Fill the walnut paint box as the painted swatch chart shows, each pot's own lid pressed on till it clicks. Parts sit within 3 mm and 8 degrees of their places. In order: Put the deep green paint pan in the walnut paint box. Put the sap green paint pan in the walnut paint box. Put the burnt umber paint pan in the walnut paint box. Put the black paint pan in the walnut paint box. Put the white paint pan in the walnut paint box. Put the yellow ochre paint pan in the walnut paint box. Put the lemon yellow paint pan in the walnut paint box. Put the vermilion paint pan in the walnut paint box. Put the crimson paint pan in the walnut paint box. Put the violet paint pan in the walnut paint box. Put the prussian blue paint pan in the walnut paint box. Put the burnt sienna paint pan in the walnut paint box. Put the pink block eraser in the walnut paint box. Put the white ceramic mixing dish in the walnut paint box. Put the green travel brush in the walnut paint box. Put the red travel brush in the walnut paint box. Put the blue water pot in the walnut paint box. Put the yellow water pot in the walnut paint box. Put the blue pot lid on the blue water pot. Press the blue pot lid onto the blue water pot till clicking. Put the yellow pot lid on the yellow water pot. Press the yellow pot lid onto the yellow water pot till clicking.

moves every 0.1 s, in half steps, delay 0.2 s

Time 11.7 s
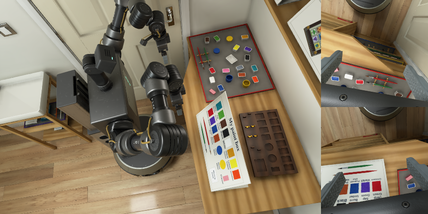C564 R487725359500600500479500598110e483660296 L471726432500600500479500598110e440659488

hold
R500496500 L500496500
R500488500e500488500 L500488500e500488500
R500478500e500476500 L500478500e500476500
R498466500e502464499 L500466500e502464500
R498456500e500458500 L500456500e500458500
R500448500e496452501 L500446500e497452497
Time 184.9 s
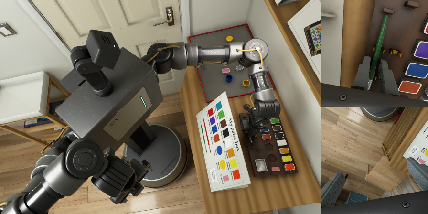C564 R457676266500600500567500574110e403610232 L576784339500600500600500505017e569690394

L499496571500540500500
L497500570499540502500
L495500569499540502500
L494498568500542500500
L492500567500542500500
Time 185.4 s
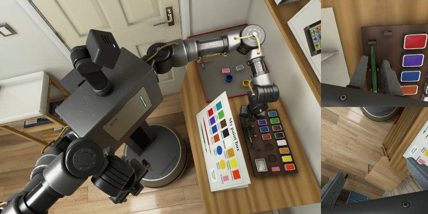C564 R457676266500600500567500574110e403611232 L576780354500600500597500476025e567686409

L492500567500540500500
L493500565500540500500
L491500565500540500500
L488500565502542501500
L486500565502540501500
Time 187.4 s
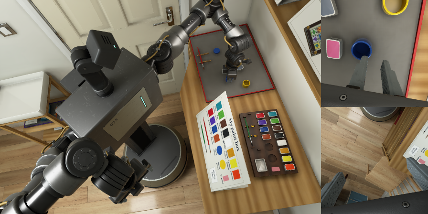C564 R457676266500600500567500574110e403611233 L559780419500600500487500401025e532684466

L468500556500540500500e441496534
L467498555500540500500e440496533
L464498556500542500500e439496528
L464500556500542500500e438494528
L464500556500542500500e437492525
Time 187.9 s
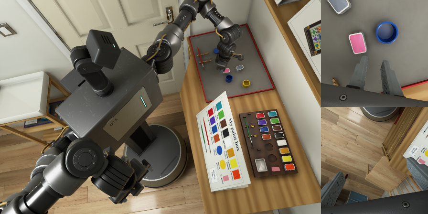C564 R457676266500600500567500574110e403610232 L551780434500600500452500412025e517683475

L462500555500540500500e440490522
L460498554500540500500e439488519
L459498551500540500500e438488519
L458500551500542500500e437488516
L457500552500542500500e441488511
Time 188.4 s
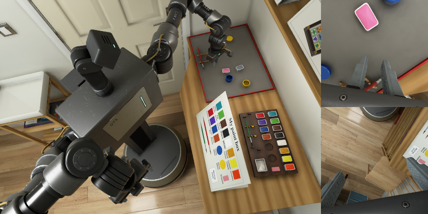C564 R457676266500600500567500574110e403611232 L542780448500600500424500435025e501680481

L455500551500540500500e442484510
L455498551500540500500e441486507
L457500548500538500500
L458500544500536500500
L468506533500528500500
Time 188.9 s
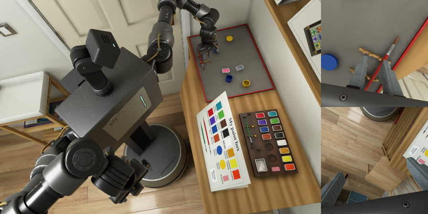C564 R457675266500600500567500574110e403610232 L531779461500600500406500466025e485677484

L480522519502516501500
L495524506
L500514500500502500500
L500504500
hold
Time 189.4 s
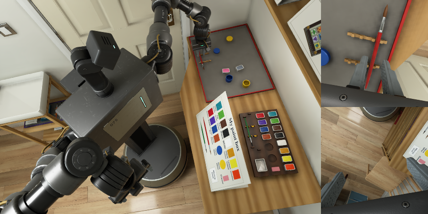C564 R457676266500600500567500574110e403611233 L524783468500600500401500486025e478676485

hold
hold
L501518498e502520501
L501536498
L501544498
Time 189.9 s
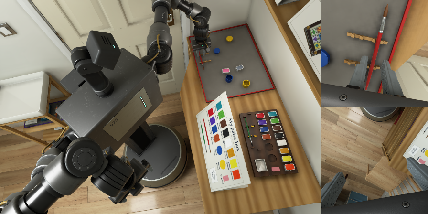C564 R457676266500600500567500574110e403611233 L524783468500600500401500486025e478676485

L500534500
L500520500
L500506500
hold
L501498498500500500495
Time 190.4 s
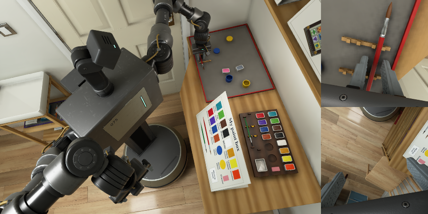C564 R457676266500600500567500574110e403611233 L524791468500600500401500486025e480683485

L500500500
hold
L498500499500500500495
hold
L500498500500500500496
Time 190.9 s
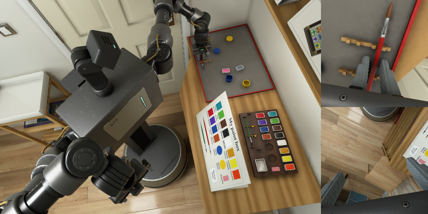C564 R457676266500600500567500574110e403611233 L524791468500600500401500486020e480683485

hold
L500500500500500500497
hold
L500500500500500500497
hold
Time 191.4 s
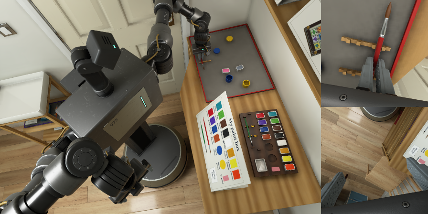C564 R457676266500600500567500574110e403611233 L524791468500600500401500486007e480682485

hold
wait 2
L503474499
L512450495e503470499
L538442481e526474497
L570454465
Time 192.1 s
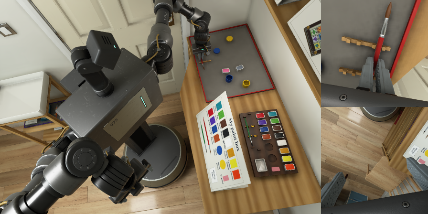C564 R457676266500600500567500574110e403611233 L524790468500600500401500486007e480681485

L591474455
L601492449500502500500e603508481
L601500443e606516474
L596500440500502500500e602518469
L590500435e601514462
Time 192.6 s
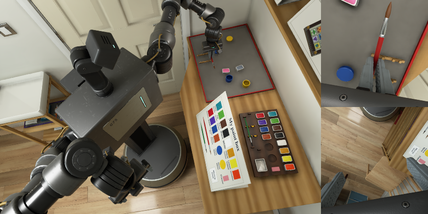C564 R457676266500600500567500574110e403611232 L542780459500600500401500487007e496678483

L588500429e599516457
L584500423500502500500e597514452
L581500421e591512446
L576500417e589510441
L569500413501502498500
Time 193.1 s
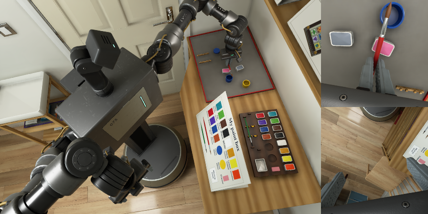C564 R457676266500600500567500574110e403611232 L565780442500600500401500488007e521682473

L561498407
L554498402500502500500
L548500397500502500500
L540500395
L533500391
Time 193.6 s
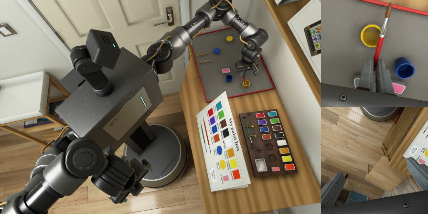C564 R457676266500600500567500574110e403610232 L582780419500600500401500489007e543684456

L524500392500502500500
L516500390
L510498387498502499500e545502417
L504498386498502499500e538498416
L497500387
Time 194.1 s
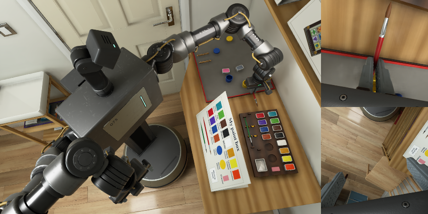C564 R457676266500600500567500574110e403610232 L590780392500600500400500491007e558686435

L491500387500502500500
L485500388
L481498388500502500500
L476500393
L475500401
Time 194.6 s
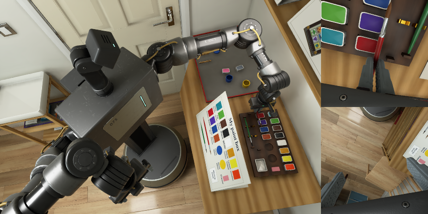C564 R457676266500600500567500574110e403610232 L589780362500600500400500492007e566687413

L477502415500502500500
L485514448
L493526479
L497522496
L500508500
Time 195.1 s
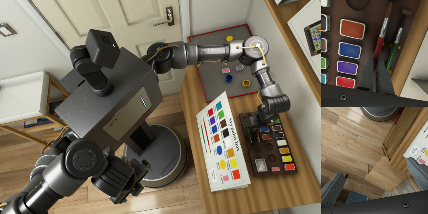C564 R457676266500600500567500574110e403610232 L584781340500600500400500493007e569689393

hold
hold
hold
hold
L502508501
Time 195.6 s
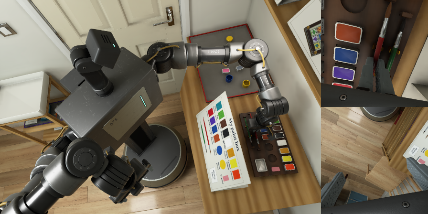C564 R457676266500600500567500574110e403610232 L583784339500600500400500493007e569691392

L501514503500502500500
L499518502
L500516500
L498512499
hold
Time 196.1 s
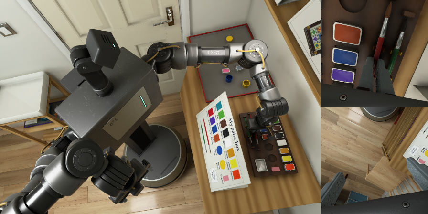C564 R457676266500600500567500574110e403610232 L583786339500600500400500494007e568692392

hold
hold
L500498500
L500490500
L501484498
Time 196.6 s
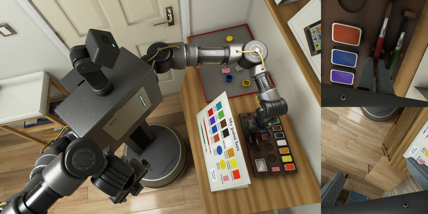C564 R457676266500600500567500574110e403610232 L583787339500600500400500494007e568692392

L498482499
L498486499
hold
hold
hold
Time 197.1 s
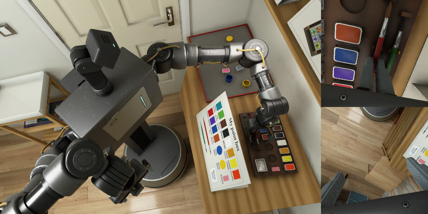C564 R457676266500600500567500574110e403610232 L583784339500600500400500494007e569691392

L499508502
L499516502
L499520502
L500518500
L500512500
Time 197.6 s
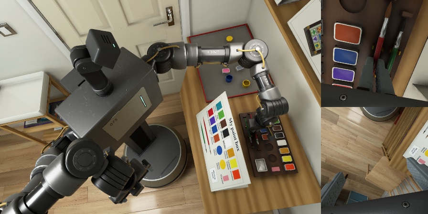C564 R457676266500600500567500574110e403610232 L583785339500600500400500494007e568692392

hold
hold
hold
L500498500e501492503
L500490500e503488499
L501484498
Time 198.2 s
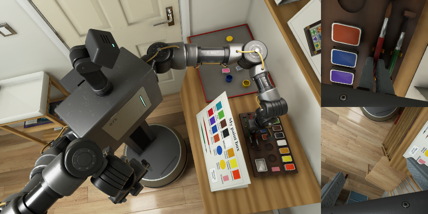C564 R457676266500600500567500574110e403610232 L583787339500600500400500494007e568692392

L500480500
hold
L500494500
hold
hold
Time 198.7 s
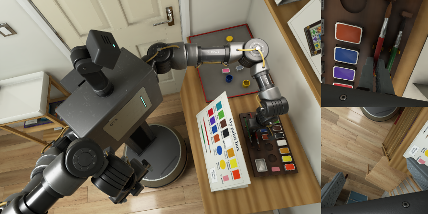C564 R457676266500600500567500574110e403611232 L583784339500600500400500494007e569690392

L500508500
L498514499
L498518499
L500518500
L500512500
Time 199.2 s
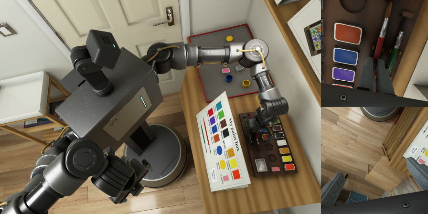C564 R457676266500600500567500574110e403611232 L583785339500600500400500494007e569691392

L500506500
hold
hold
L500506500500500500510
hold
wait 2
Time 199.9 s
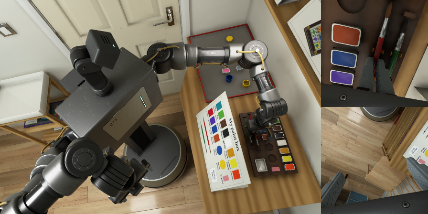C564 R457676266500600500567500574110e403611232 L583787339500600500400500494007e568692391

hold
hold
L499484502
L498460504
L494444522498496499534
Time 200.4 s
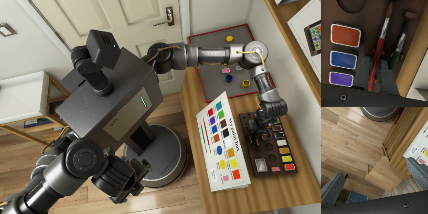C564 R457676266500600500567500574110e403611232 L583788339500600500400500494017e568692391

L485442553498490499500
L479456583496484500500
L476478600496482500500
L473494609496480500500
L472502609496480500500
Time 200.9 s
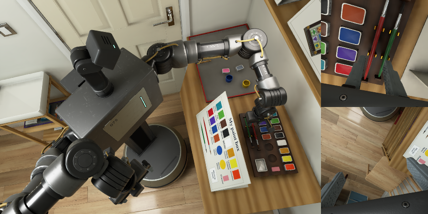C564 R457676265500600500567500574110e403611232 L581776348501600499401500488039e568686405

L472500609494480499500
L473500605494482499500
L473500607494482499500
L472500609496480498500
L473500607496480498500
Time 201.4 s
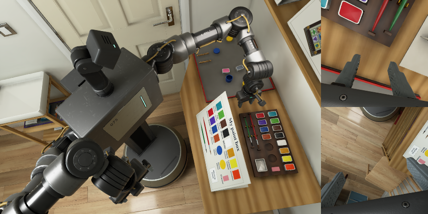C564 R457676266500600500567500574110e403611232 L574776376502600494404500471051e558686435

L474500608496480498500
L474500608495482497500
Re500500500 L473500607495482497500e406490583
L472498602495482497500
L477498593496482498500
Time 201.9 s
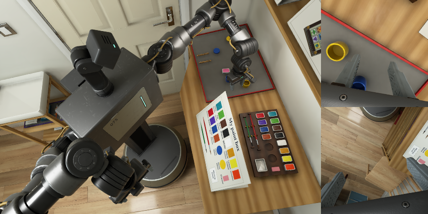C564 R457676266500600500567500574110e403611232 L567776404506599490411501455051e538682460

L484508570498488499500
L492522539498494499500
L498526513
hold
hold
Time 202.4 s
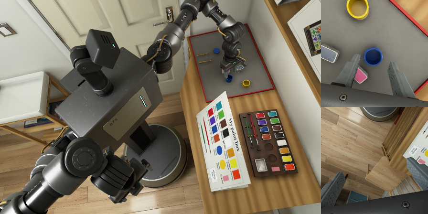C564 R457675266500600500567500574110e403611232 L562778424508599487417500445051e521680473

hold
hold
L498500499
L500504500
L500520500500498500500
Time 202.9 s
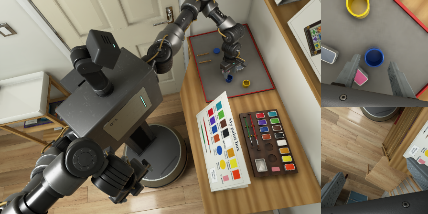C564 R457676266500600500567500574110e403611232 L562779424509599487417500445051e521681473

L501536498
L500542500
L500534500
L499520502
hold
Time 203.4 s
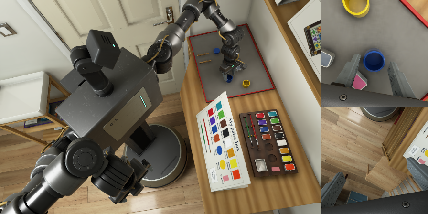C564 R457676266500600500567500574110e403611232 L563785424509599487417500444051e524681471

L498500499
L498500499500500500495
L500500500
hold
L500498500500500500495
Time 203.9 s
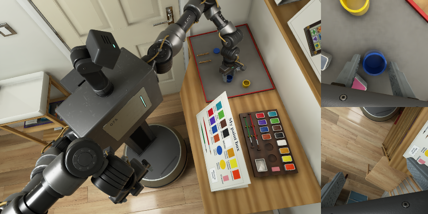C564 R457676266500600500567500574110e403611232 L562788424509599487417500444051e525682470

hold
L500500500500500500495
hold
hold
hold
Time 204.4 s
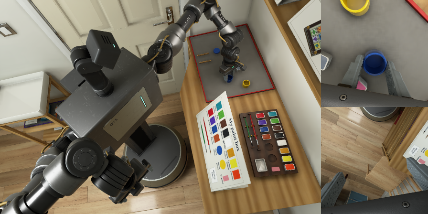C564 R457676266500600500567500574110e403611232 L562788424508599487417500444039e525681470

L500500500500500500495
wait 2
L500474496e488504507
L503448488
L512436461
L522446431
L531468404
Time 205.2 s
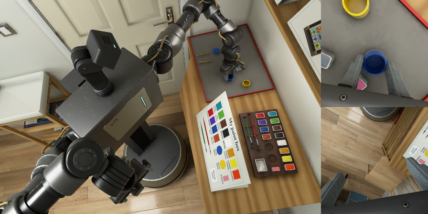C564 R457676266500600500567500574110e403611233 L563783423509599487417500444039e523682472

L536490393
L537500391
L537500391
L535498392
L535500392e576504408
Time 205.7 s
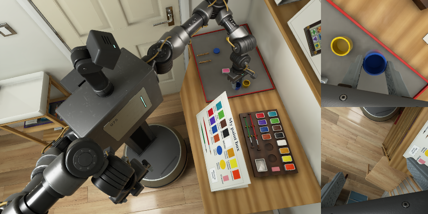C564 R457676266500600500567500574110e403611233 L570776401508599488417500444039e539683459

L535500390
L537498391
L535500392
L534500394
L535500392
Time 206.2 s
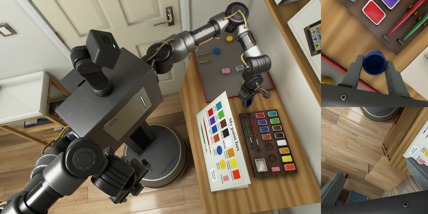C564 R457676266500600500567500574110e403611232 L580776373508599488417500444039e558685435

L536500393
L537498391
L535498390
L535498392e516500385
L535500397e509500386
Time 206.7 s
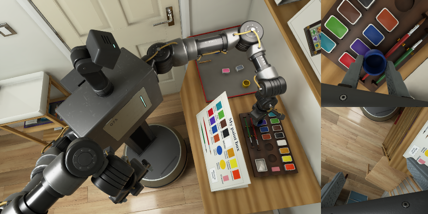C564 R457676266500600500567500574110e403611232 L589776345508599488417500444039e567686409

L533504405e501504394
L527510417e495506404
L515524452e495516442
L506534483
L502526501
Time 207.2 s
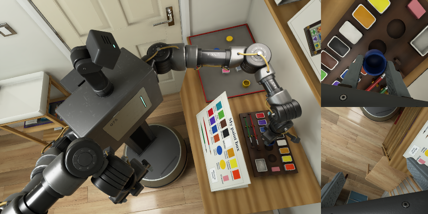C564 R457675266500600500567500574110e403610232 L597777320508599488417500444039e568687381

hold
hold
hold
L497508501
L497518501
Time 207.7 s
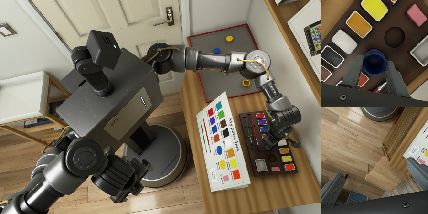C564 R457676266500600500567500574110e403611233 L598781318508599487417500444039e568690378

L498522504
L499520502
hold
L498504499
hold
